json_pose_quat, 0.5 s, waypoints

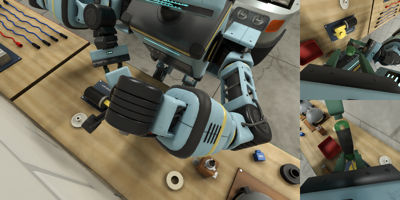R 440 -1 1052, 41 56 -72, 81 -59 1, 26. L 482 61 1128, -39 -55 -74, -32 -67 67, 58. Base. Camera 657 260 1494, -45 -28 -85, -57 82 3
{"right": {"position": [0.440, -0.001, 1.052], "rotation": [0.166, -0.825, -0.423, -0.336], "gripper": 0.026}, "left": {"position": [0.482, 0.061, 1.128], "rotation": [0.337, 0.904, -0.225, -0.133], "gripper": 0.058}, "base": [0.000, 0.000, 0.000]}

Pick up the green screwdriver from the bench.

{"right": {"position": [0.441, -0.002, 1.052], "rotation": [0.165, -0.825, -0.423, -0.336], "gripper": 0.000}, "left": {"position": [0.455, 0.020, 1.075]}}
